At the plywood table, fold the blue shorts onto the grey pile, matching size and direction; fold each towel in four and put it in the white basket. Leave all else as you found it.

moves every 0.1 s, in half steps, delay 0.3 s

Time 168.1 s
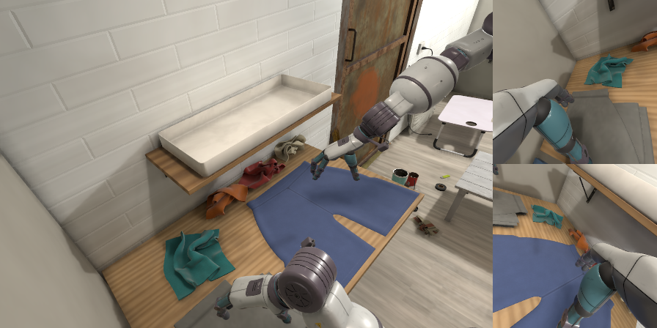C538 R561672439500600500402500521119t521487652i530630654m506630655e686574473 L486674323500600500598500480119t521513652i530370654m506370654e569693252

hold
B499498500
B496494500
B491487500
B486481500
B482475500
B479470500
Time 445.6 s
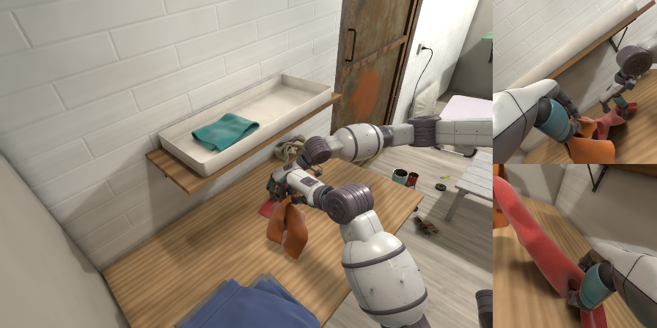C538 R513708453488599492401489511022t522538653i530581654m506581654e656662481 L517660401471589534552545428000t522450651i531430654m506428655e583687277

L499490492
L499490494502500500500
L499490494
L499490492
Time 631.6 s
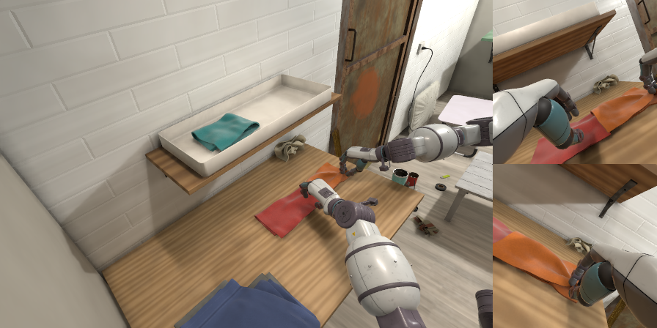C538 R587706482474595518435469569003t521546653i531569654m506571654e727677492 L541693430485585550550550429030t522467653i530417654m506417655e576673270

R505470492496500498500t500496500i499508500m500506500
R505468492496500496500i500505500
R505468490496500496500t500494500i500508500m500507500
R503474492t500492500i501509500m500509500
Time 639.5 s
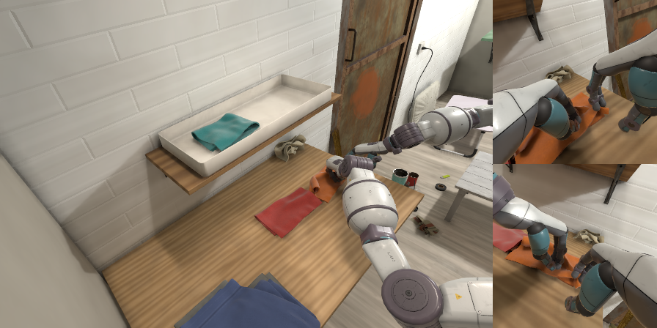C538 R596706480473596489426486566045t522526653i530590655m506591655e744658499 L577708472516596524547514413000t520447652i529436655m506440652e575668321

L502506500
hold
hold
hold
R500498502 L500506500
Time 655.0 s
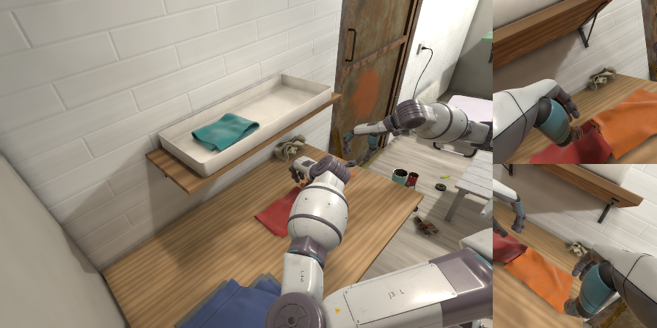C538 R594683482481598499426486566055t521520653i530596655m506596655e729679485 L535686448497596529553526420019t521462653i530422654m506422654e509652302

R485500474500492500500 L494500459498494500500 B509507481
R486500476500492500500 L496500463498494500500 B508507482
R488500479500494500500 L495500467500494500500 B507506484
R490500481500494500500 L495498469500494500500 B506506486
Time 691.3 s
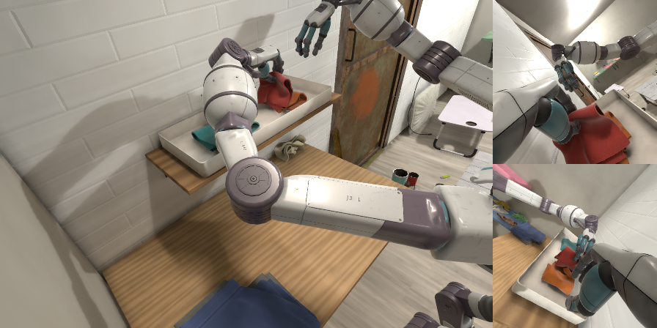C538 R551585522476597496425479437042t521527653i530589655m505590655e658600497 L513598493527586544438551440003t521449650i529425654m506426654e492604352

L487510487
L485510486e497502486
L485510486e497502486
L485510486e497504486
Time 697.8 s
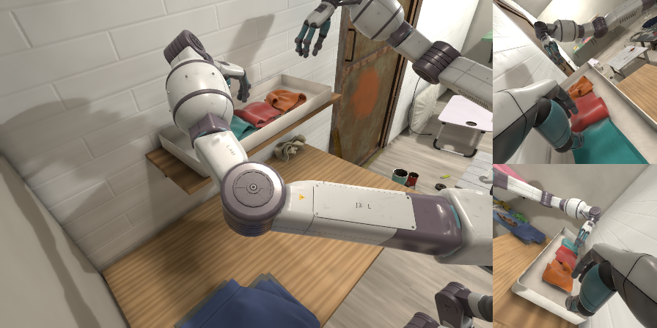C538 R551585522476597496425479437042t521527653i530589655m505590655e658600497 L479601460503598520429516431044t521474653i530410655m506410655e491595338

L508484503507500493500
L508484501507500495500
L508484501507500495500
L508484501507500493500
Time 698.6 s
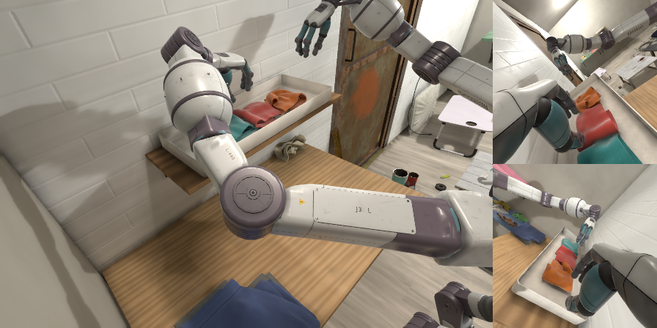C538 R551585522476597496425479437042t521527653i530589655m505590655e658601497 L483594461512595529432529433044t521474653i530410655m506410655e491597337

hold
L500500500
Lt500504501i499494501m500505497
Lt500516502i497481502m500521484
Lt500526501i494473501m501530465
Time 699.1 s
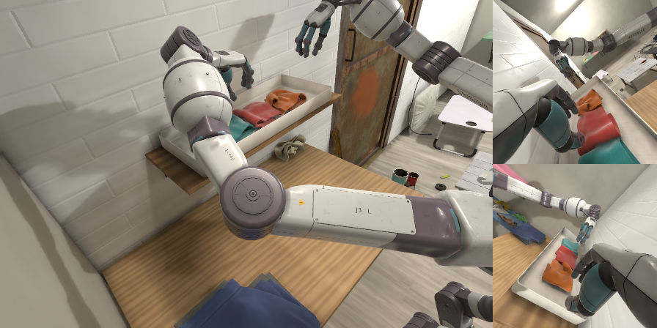C538 R551585522476597496425479437042t521527653i530589655m505590655e658601497 L483593461513594530432531433044t521474653i530410655m506410655e491597337

Lt500533498i493468497m502529448
Lt501525497m502516461
Lm501503480
Lm501501492
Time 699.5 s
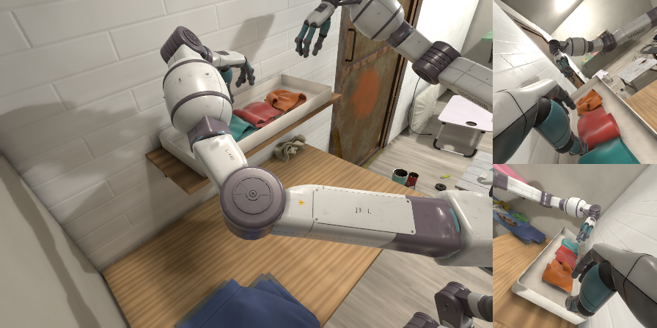C538 R551585522476597496425479437042t521527653i530589655m505590655e658601497 L483593462513594530432531433062t521494655i525387657m507436628e491597337

Lm500500494
L502502500t500499500i500502500
L515506506498500502500t500497501i500503501
L529510511496500504500t500487503i500514504m500500496
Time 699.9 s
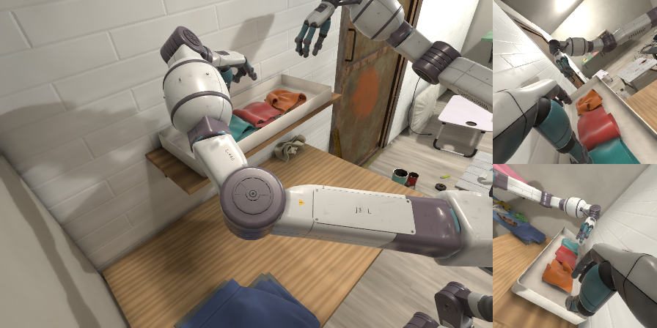C538 R551585522476597496425479437042t521527653i530589655m505590655e658601497 L483593462513594530432531433084t522513652i522371653m508445596e491597337

L539510514493502505500t499497501i499503501m501500500e501492506
L541512514491500505500t499498500i499503500m500500501e501490508
L543512515491500505500i500497499m500500502e503486506
L543516515491500505500t500492501i500506501m500500498
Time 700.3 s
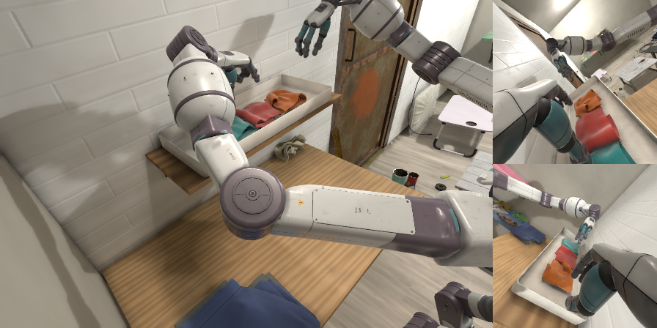C538 R551585522476597496425479437042t521527653i530589655m505590655e658601497 L487594463512595528432528433073t522506654i522379655m508446591e491597337

L545514517493502505500t500499500i500497499m500499500
L546512517493502505500t501497499i500497498m500500501
L548514517491500505500t500499499i500494497m500500501
L549516515491500505500t500497500i500495498
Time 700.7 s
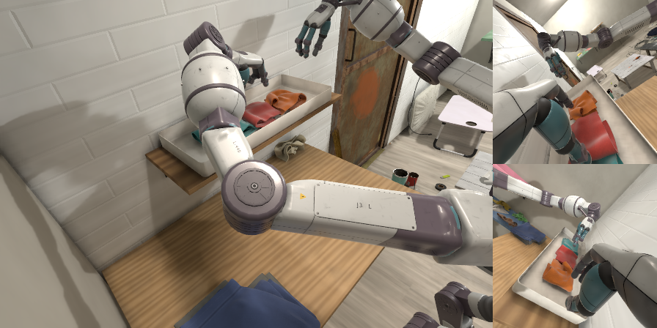C538 R551585522477597496425479437042t521527653i530589655m505590655e658601497 L496597466508597522430521432067t521503654i522386657m509446592e491595339

L547522515491500505500t500497500
L539530512491500505500i500501499e503490508
L535532510493500505500t500495501i500505501m500500499e501492506
L533530508493500505500t500485501i500515502m500500496
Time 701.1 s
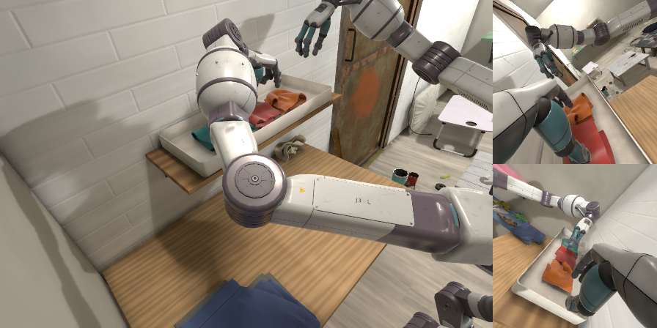C538 R551585522476597496425479437042t521527653i530589655m505590655e658601497 L506600469504599516429514431067t521501653i522382655m509446593e492594342

L533530508493502505500t500501500i500501500m500500501
L533532508494500503500t500497500i500503500m500501500
L531528509496500504500t500508499i500491498m500500502
R500500500 L529526507496500504500i500496499m500500501
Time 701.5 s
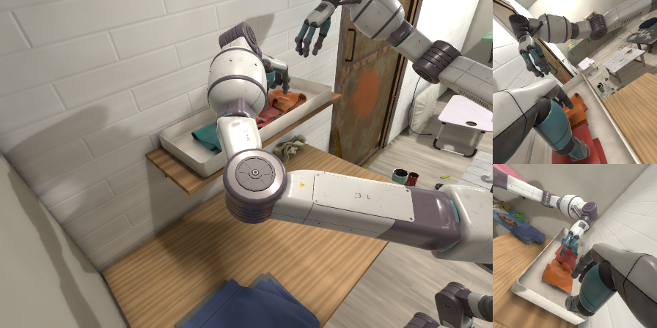C538 R551585522476597496425479437042t521527653i530589655m505590655e658600497 L513607471500599511429508430053t522492654i522391656m509445590e492593344

L518516504
hold
L500498500500500500500
hold
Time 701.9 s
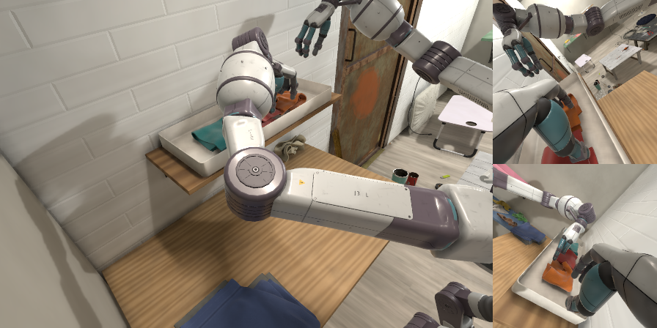C538 R551585522476597496425479437042t521527653i530589655m505590655e658600497 L519613472497600507428503430062t522498654i521385655m509446593e492593346

L500500500
L500504500500502500500
L500508500498502500500
L500512498498502500500
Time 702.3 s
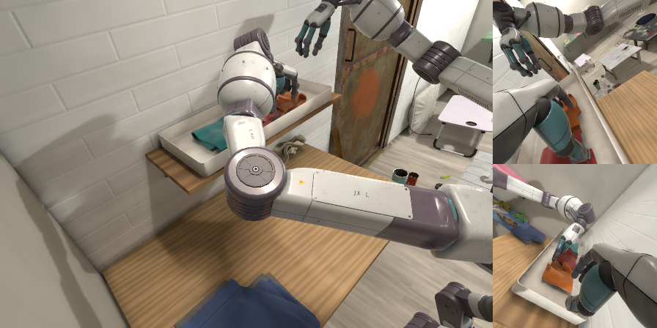C538 R551585522476597496425479437042t521527653i530589655m505590655e658601497 L519613472497600507429503430063t522499653i521385655m509446593e492593347

L500514498498504500500
L498514498
L498514500498504500500
L500514500498504500500e500500498
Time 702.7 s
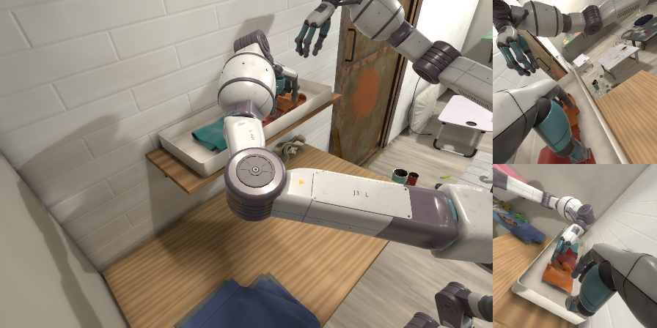C538 R551585522476597496425479437042t521527653i530589655m505590655e658601497 L519615472497600506427502431063t522499653i521385655m509446593e492594347

L500512500
L500510500500502500500
L500512498498504500500
hold
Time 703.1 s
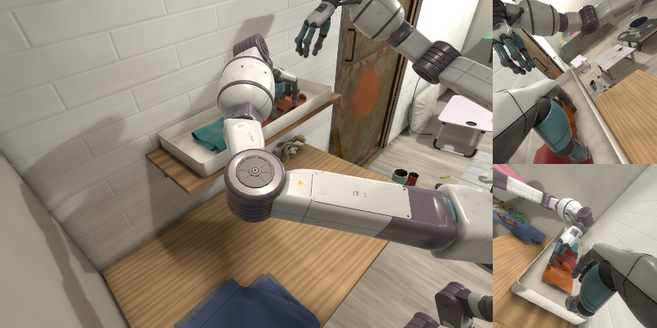C538 R551585522476597496425479437042t521527653i530589655m505590655e658601497 L519617472498600505426502433063t522499653i521385655m509446593e492595347

hold
hold
L500500500
hold
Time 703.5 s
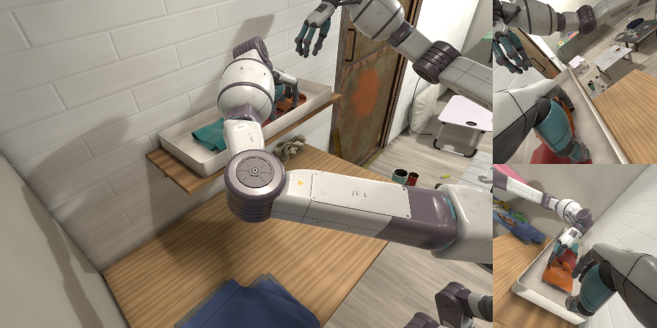C538 R551585522476597496425479437042t521527653i530589655m505590655e658601497 L519619471498600504424501435063t522499653i521385655m509446593e492596348

L500502500
L500504500
L500506500
hold
L500504502
L500504502
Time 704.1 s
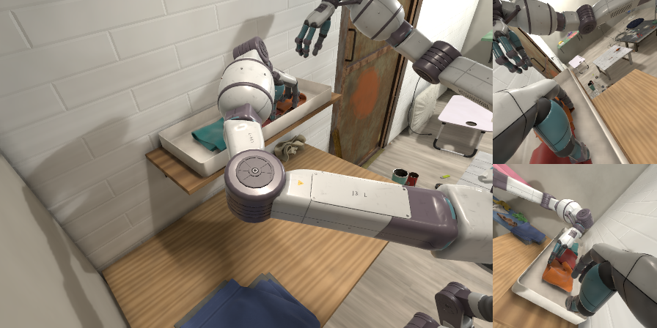C538 R551585522476597496425479437042t521527653i530589655m505590655e658601497 L519620471498600504424501435063t522499653i521385655m509446593e492596348

L500506500
hold
L498504500
Lt500499500i500501500
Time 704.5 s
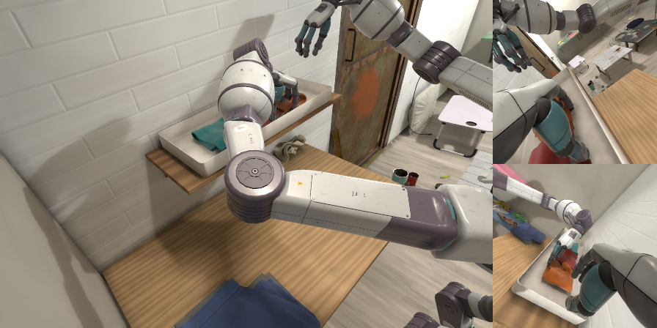C538 R551585522476597496425479437042t521527653i530589655m505590655e658601497 L519621472498600504424501435063t522499653i521385655m509446593e492596348

L500502500
Lt500492501i500509501m500500498
Lt500499500i500501500m500499500
L500502500t500497500i500503500m500499500
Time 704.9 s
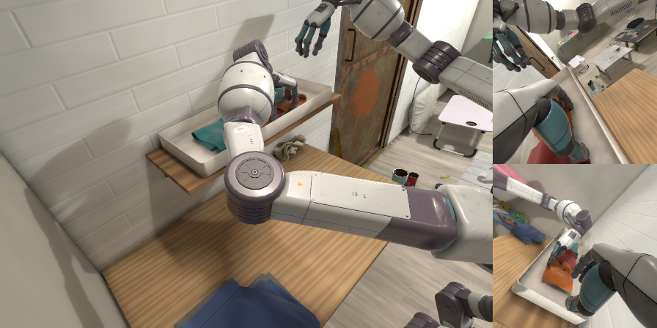C538 R551585522476597496425479437042t521527653i530589655m505590655e658601497 L519621471498600504424501435063t522499653i521385655m509446593e492597348

Lt500489500i501511500m500500498
L500504500t500501500i500499500m500500501
hold
Lt500507499i499493499
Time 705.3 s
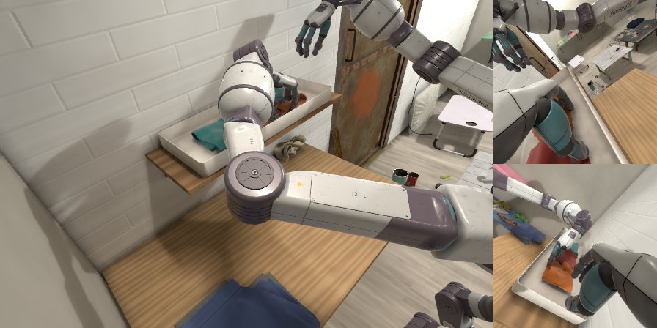C538 R551585522476597496425479437042t521527653i530589655m505590655e658601497 L519621471498600504424501435058t521495654i522389655m509445592e492597347

L500504502t500505499
Lt500502500
Lt500497500i500503500
Lt500493501i500506501m500501499
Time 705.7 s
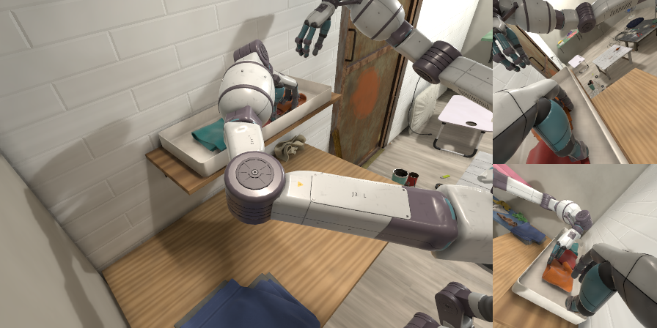C538 R551585522476597496425479437042t521527653i530589655m505590655e658601497 L519622471497600504424501435058t521496653i521389655m509445593e492597347

L498504500t500499500i500502500
hold
Lt501492500i501507500m500500498
Lt501500500i500501500m500500501
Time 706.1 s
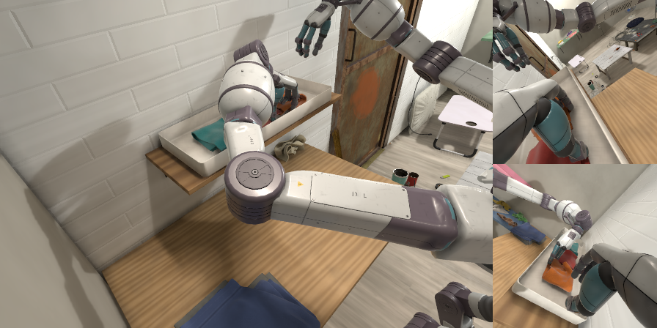C538 R551585522476597496425479437042t521527653i530589655m505590655e658601497 L519622472497600504424501435055t521494654i521392655m509446593e492597348

Lt500497500i500502500
Lt500496500i500504500m500500501
Lt500486499i501515499m500500497
Lt500498500i500502500m500499500
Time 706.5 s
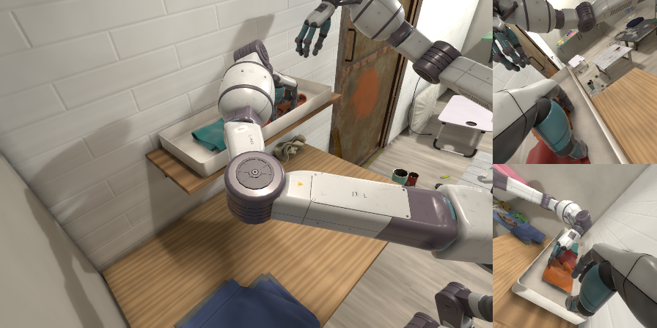C538 R551585522476597496425479437042t521527653i530589655m505590655e658601497 L519622471497600504424501435051t521492653i522395655m509446592e492597348

Lt501497500m500500501
hold
Li500496500
Lt501499500i500501500
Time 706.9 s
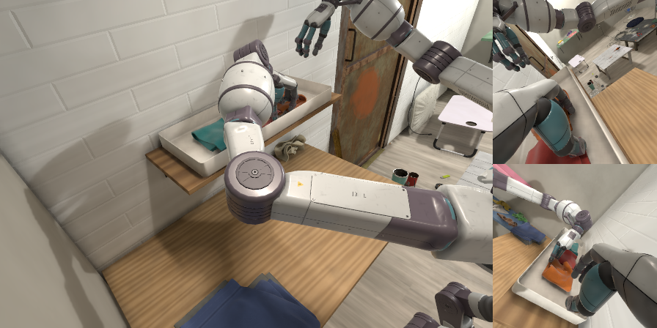C538 R551585522476597496425479437042t521527653i530589655m505590655e658601497 L519622471497600504424501435042t521486653i522402655m509446592e492597348

Lt500498500i500502500
Lt501489499i501512499m500500497
Lt501497500i500502500m500499500
Lt501491500i501507500m500500499
Lt500503500i499496500m500500502
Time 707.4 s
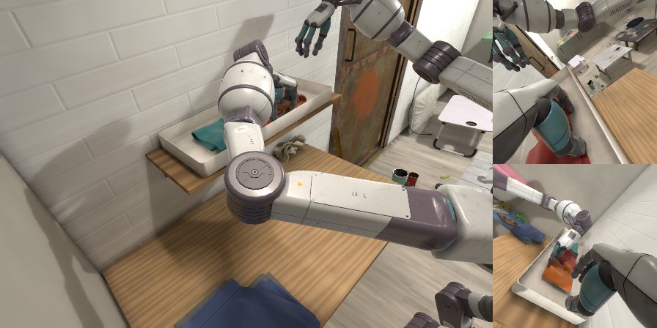C538 R551585522476597496425479437042t521527653i530589655m505590655e658601497 L519622472497600504424501435043t521486653i521399655m509446593e492597348

L500506500t500500501i499500500m500500501
Lt501500500
L500504500t501499500i500502500
Lt501500500i501500500
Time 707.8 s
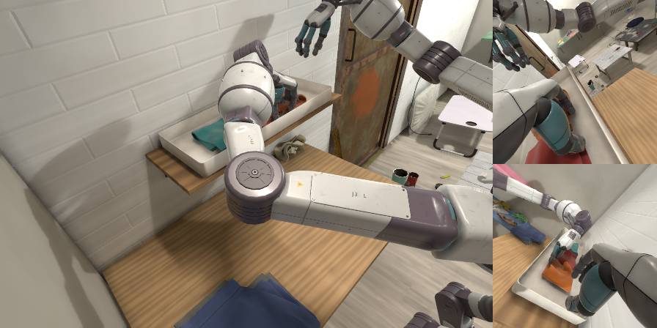C538 R551585522476597496425479437042t521527653i530589655m505590655e658601497 L519622471497600504424501435036t521481653i522403654m509446593e492597348

Lt501492499i501508499m500500499
Lt501499500i500501500m499500500
Lt501498500i500501500m500501500
Lt501488499i501511499m500500498
Lt501500500i500501500m501500500
Lt501497500i500503500
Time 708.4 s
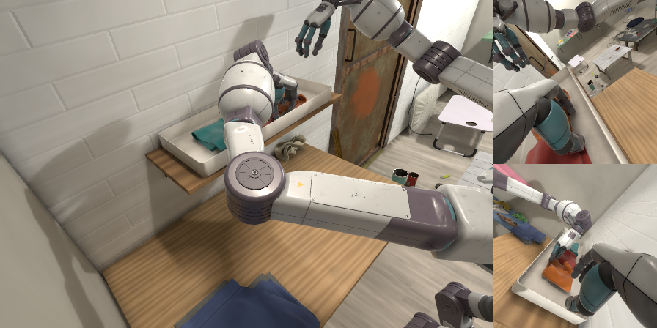C538 R551585522476597496425479437042t521527653i530589655m505590655e658601497 L519622471497600504424501435031t521478653i522407654m508446592e492597348

Lt500502501i500498501
Lt500500501i500502500
Lt501493499i501508499m499500498
Lt500499500i500501500m499500500
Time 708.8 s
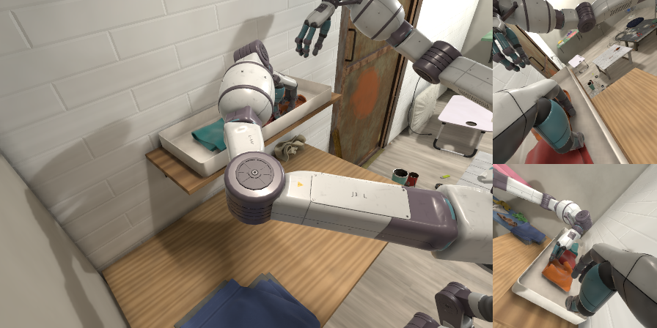C538 R551585522476597496425479437042t521527653i530589655m505590655e658601497 L519622471497600504424501435025t521474652i522410654m509446592e492597348

hold
Lt500501501i500499501
Lt501494499i501507499m500500499
Lt500500501i500501500m500500501
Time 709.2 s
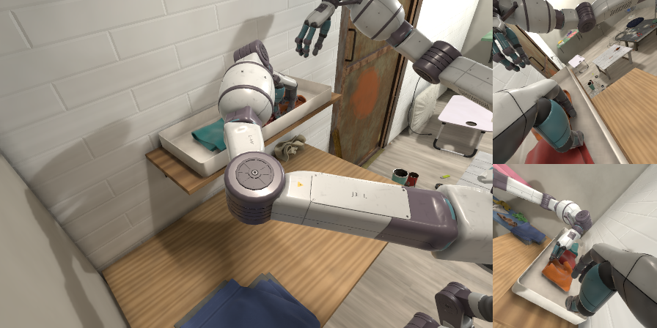C538 R551585522476597496425479437042t521527653i530589655m505590655e658601497 L519622471497600504424501435020t522471652i523414654m508446592e492597348

Lt500494499i500505499m500500499
Lt500501501i500499501m500500501
Lt500501500i500499500
Lt501490498i501509498m500500499
Lt500500501i500501500m500499501
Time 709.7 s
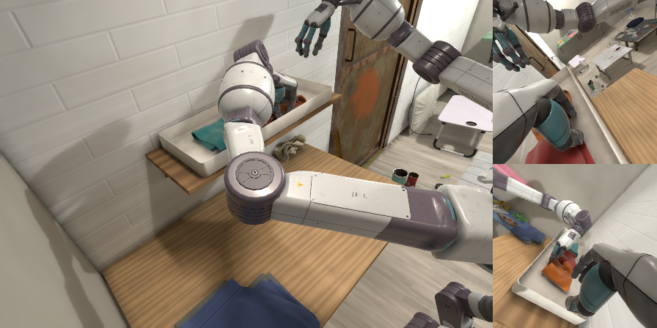C538 R551585522476597496425479437042t521527653i530589655m505590655e658601497 L519622471497600504424501435016t522468653i523416654m508446592e492597347

Lt500497500i500503500m500499500
Lt501490498i501509498m500500497
Lt499504501i499497501m500500501
Li499494501
Lt499510502i498490502
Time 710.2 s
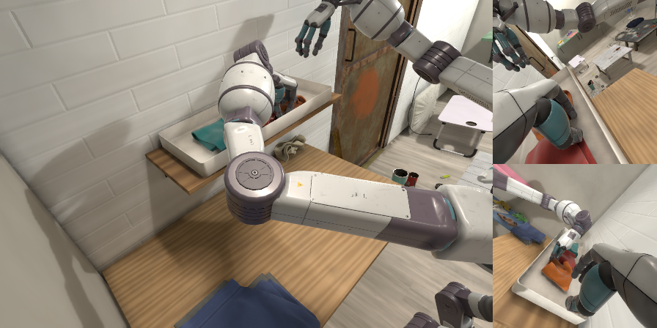C538 R551585522476597496425479437042t521527653i530589655m505590655e658601497 L519622471498600504424501435011t522464653i523419654m508446592e492597347

Lt500508501i499494501
L498506502t500507501i499496501
hold
Li500499500
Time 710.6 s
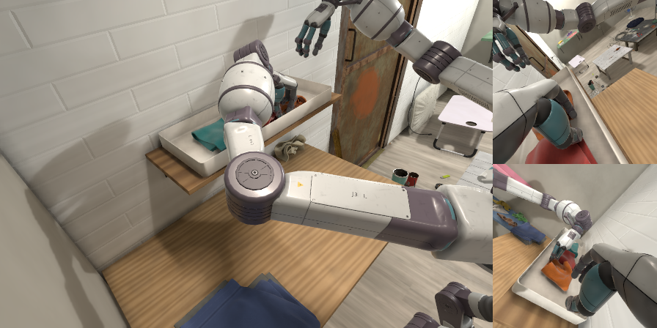C538 R551585522476597496425479437042t521527653i530589655m505590655e658600497 L519622471498600504424501435013t521465653i523417655m508446593e492597347

L498506500
L498500500i500501500
L498490500t501502501
L500480498502498500500t501501500
L500472498t501499500i500502500
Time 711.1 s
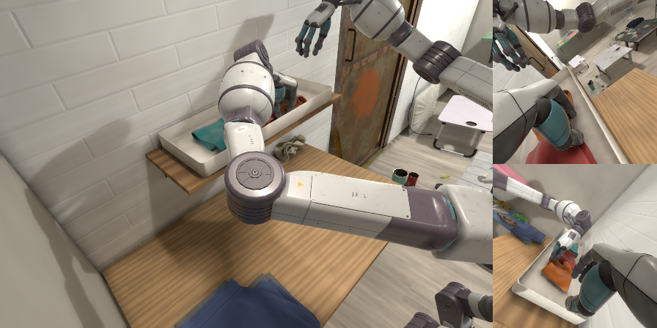C538 R551585522476597496425479437042t521527653i530589655m505590655e658601497 L519622472497600504424501435019t521469653i522414655m508445593e492597348

L500468498t500496499i500502499
L498468500
L494470503502498498500t500498499i501502499
L489470507t500495499i501506499m500500499
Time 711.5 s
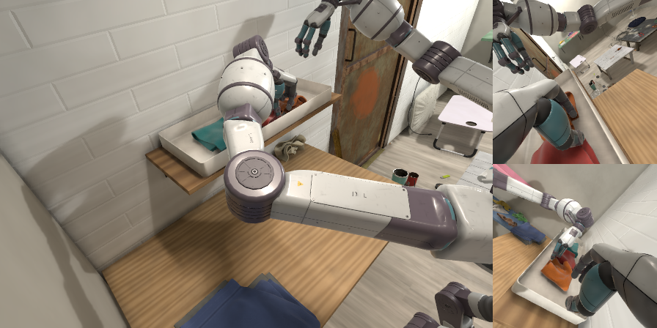C538 R551585522476597496425479437042t521527653i530589655m505590655e658601497 L519617471497600505425501434020t522470654i523415655m508446593e492596347

L485468507504498498500t500499500i500500501e504484504
L485468507504498498500i500499500
L485468505504498498500t501492498i501507498m500500498
L485472507504498498500t499500500i500502500m500500501
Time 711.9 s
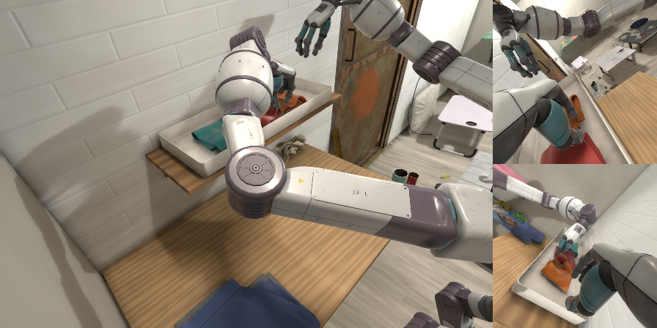C538 R551585522476597496425479437042t521527653i530589655m505590655e658601497 L518611472498600506426503433013t522466653i524420654m508446593e493594349

L481476506506498497500t500498501i500501501m500500501
L479478506t500496500i500502500m500501500
L479480506504498498500t500501500i499500500m500500501
L481480506504498498500t500499500i500501500m500500501
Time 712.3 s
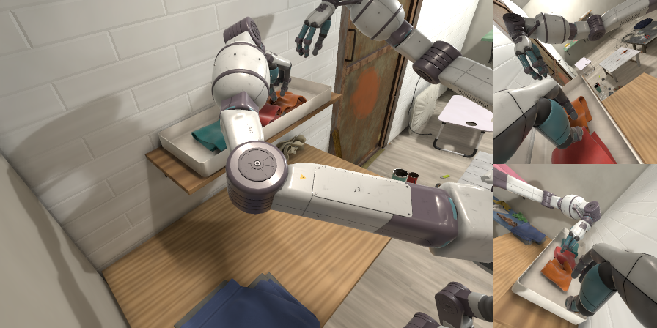C538 R551585522476597496425479437042t521527653i530589655m505590655e658601497 L514604474499600510427506432009t522463652i524422654m508446592e493592349

L487484505504498498500t500494499i501507499m500500498
L494492501t500500501i500499500m500499500
Lm500499500
Li499495501m500500501
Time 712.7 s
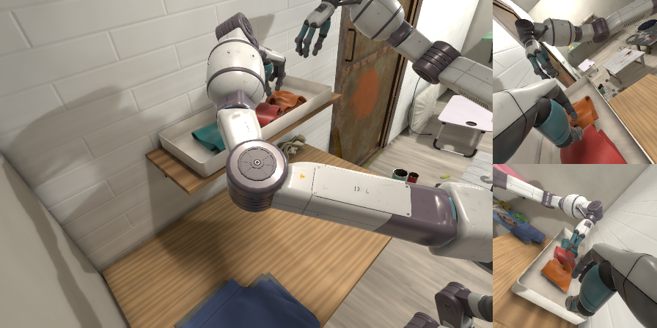C538 R551585522476597496425479437042t521527653i530589655m505590655e658601497 L510600475501599513428510432008t522462653i523422655m508446593e493591350

hold
L502504502t500499499
L508510505498500500500i500502500
L514516505498500502500t500498500i501503500e501492506
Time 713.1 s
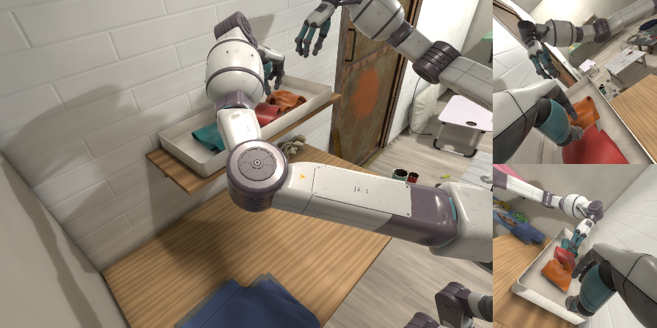C538 R551585522476597496425479437042t521527653i530589655m505590655e658601497 L510600475501599514428510432008t522462654i523421655m509445593e493591350

L515518508496500504500t500495499i501504499m500500499
L515516508t500501500i500501500m500500501
L515518508498500502500t500498500i500502500
L515520508496500504500t500494498i500506498m500500499
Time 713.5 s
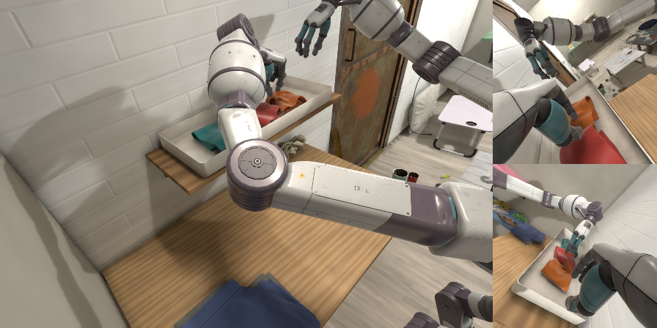C538 R551585522476597496425479437042t521527653i530589655m505590655e658601497 L512602476500599512428509431006t522460653i524423655m509446593e494591351

L517522510t500501500i500501500m500500499
L519520510496500502500t499499501i500502501m500500499
L517522510496500504500t500500502m500500501
L515522508i500503501
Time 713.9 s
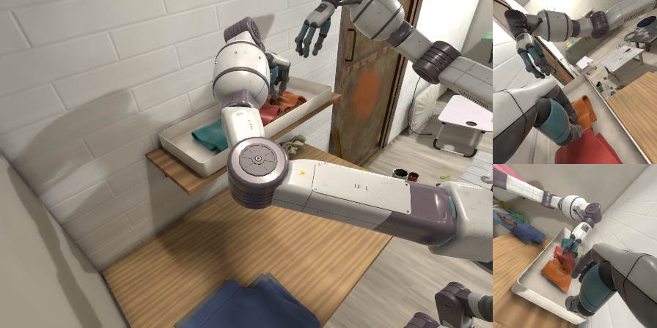C538 R551585522476597496425479437042t521527653i530589655m505590655e658601497 L515606477498600509428505431000t522456652i524428654m509446592e494591352

L512524505498500502500t501496499i501506499m499500500
L506524501t500498500i500501500m500500501
L504524500m501500500
L502524500i500498500m501500500e498504498
